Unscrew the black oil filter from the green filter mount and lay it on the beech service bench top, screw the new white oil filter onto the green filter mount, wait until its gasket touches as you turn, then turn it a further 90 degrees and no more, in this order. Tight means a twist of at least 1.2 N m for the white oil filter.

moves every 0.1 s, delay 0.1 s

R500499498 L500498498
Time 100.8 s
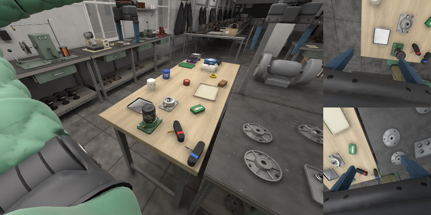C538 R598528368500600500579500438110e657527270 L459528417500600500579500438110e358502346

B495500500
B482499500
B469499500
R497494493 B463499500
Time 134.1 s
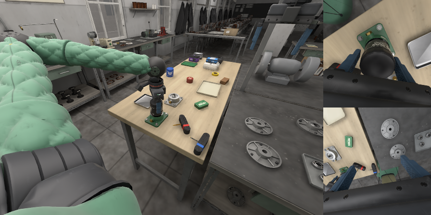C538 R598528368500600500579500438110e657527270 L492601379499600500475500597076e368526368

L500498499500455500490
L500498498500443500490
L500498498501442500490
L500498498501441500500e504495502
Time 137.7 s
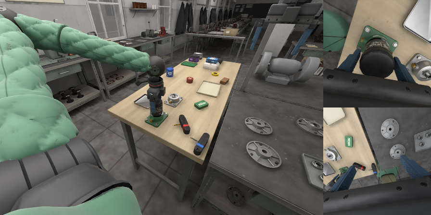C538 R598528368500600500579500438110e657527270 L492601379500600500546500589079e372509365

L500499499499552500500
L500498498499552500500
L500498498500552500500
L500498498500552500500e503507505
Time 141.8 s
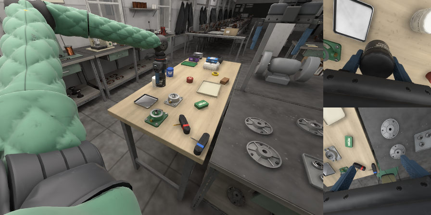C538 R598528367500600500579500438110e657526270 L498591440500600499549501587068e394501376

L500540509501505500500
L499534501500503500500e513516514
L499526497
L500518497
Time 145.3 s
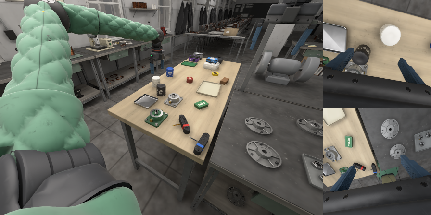C538 R598528368500600500579500438110e656527269 L490585469500600499555501584110e403502381

L493516519
L497515506
hold
L500501499
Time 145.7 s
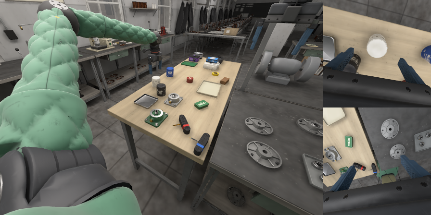C538 R598528367500600500579500438110e657526269 L487591477500600500555500584110e405505383

hold
hold
L501512498500500500486e509512508
L502526497
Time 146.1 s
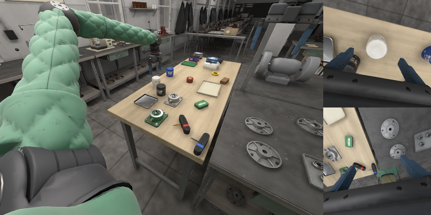C538 R598528367500600500579500438110e657526269 L488593477500600500555500584110e405506383

L501539497
L501539498
L500535498
L500523498
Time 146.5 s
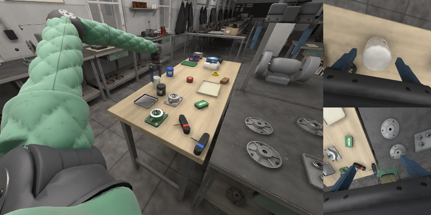C538 R598528367500600500579500438110e657526269 L488609477500600500555500584096e407512386

L500512498
hold
hold
hold
L499498498500500500480
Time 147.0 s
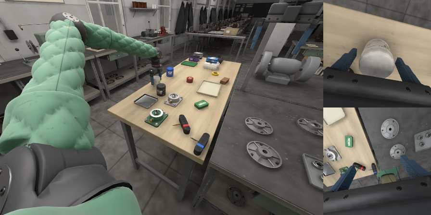C538 R598528367500600500579500438110e657526269 L488613477500600500555500584096e408513387

L500498498500500500460
L500497498500500500460
L500497498500500500460
L500497498500500500460
L500498499500500500490
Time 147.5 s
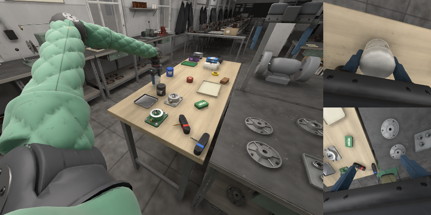C538 R598528367500600500579500438110e657526269 L488613477500600500555500584068e407513387

L500498499500500500490
L500498499500500500490
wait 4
L500485498
L500471498
L500452498
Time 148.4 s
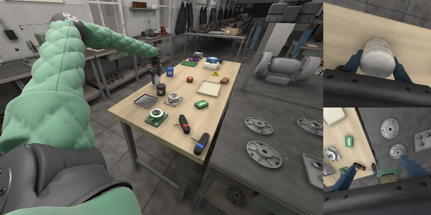C538 R598528367500600500579500438110e657526269 L488611476500600500555500584068e407512386

L500440497
L501435491500498500500
L501441482500497501500
L501458465500497501500
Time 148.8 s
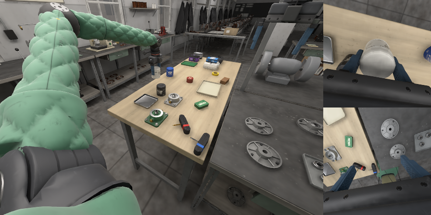C538 R598528367500600500579500438110e657526269 L488587474501600500553500585068e403503381

L501477450500497500500
L501491441500497500500
L502496437499497500500e475503488
L502498436499496500500e478505490
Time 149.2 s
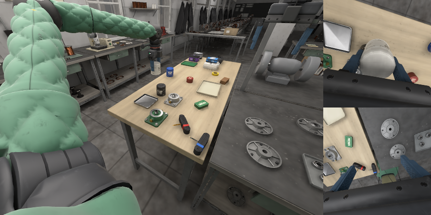C538 R597528367500600500579500438110e657526269 L489579455500600501550499587068e390500373

L503499435499496500500e479505490
L503498435499496500500e482504490
L502499437499497501500e484505491
L502499435500497501500
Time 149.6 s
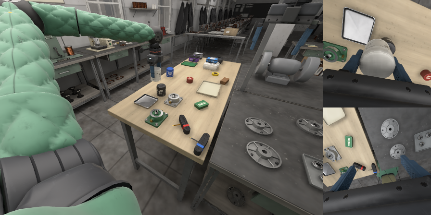C538 R598528367500600500579500438110e657527269 L490579429500600500545500589068e379503367

L502499436499497500500
L503499435499496500500
L503499437499496500500
L503501436500497500500e493503496
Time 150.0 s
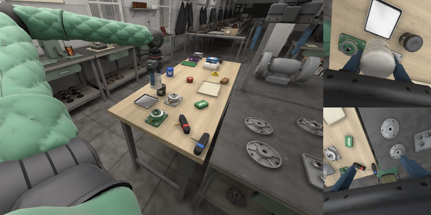C538 R598528368500600500579500438110e657527270 L491579404500600501541500591068e372505362

L502505439500497500500e495504498
L501516451499497500500
L501527464499497500500
L501531481
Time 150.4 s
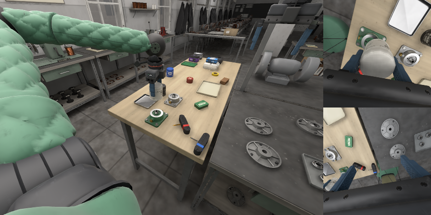C538 R598528368500600500579500438110e657527270 L492583384500600501538499593068e369507361

L500530491
L500523497
L500515498
L500506498
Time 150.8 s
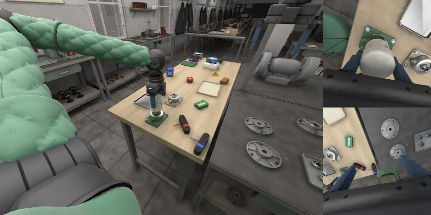C538 R598528368500600500579500438110e657527270 L492596379500600500536500593068e371509364

L499501498
hold
hold
L500497499
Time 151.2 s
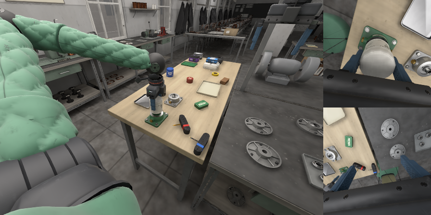C538 R598528368500600500579500438110e657527270 L492597379500600500536500593068e371509364

hold
hold
L501497499
hold
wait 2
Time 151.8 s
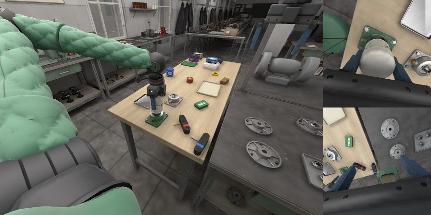C538 R598528368500600500579500438110e657527270 L492597379500600500536500593068e372509364

L499499499
L499501498e502503504
L499502498
L499503498
L500503499500500500500
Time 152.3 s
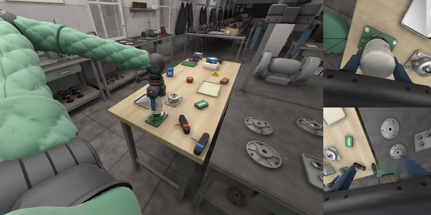C538 R598528368500600500579500438110e657527270 L492599379500600500536500593068e371510364

L500503499
L500502499
L500502498
L500502499
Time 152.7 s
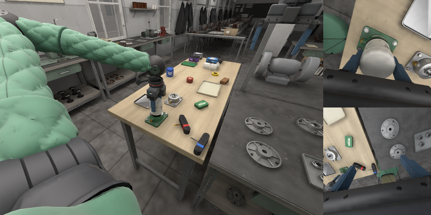C538 R598528368500600500579500438110e657527270 L492601379500600500536500593068e372511365

L500498499
hold
hold
hold
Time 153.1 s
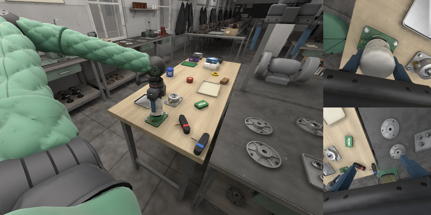C538 R598528368500600500579500438110e657527270 L492601379500600500536500593068e372510365

hold
hold
L500498499500522500500
L500498499500545500500
L500499499500556500500e500509505
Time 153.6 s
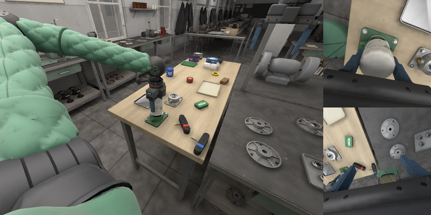C538 R598528368500600500579500438110e657527270 L492601379500600500561500579068e371512365

L500499500500558500500
L500499500500557500500
L500499500500557500500e503507505
L501499500500558500500
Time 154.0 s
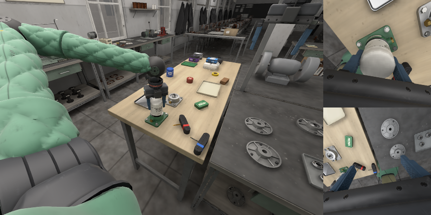C538 R598528368500600500579500438110e657527270 L492601379500600500600500509068e370516366

L501499500500557500500
L501500500500558500500e504505505
L501500500500557500500
L501500500500557500500
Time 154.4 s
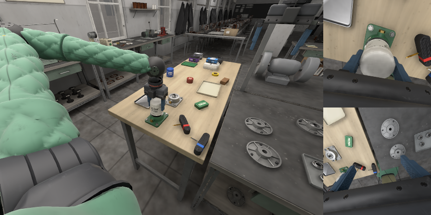C538 R598528368500600500579500438110e657527270 L492601379500600500575500434068e369520367

L502500500500558500500e505502505
L502500500500557500500
L502499499500557500500
L502499499500558500500e505502504
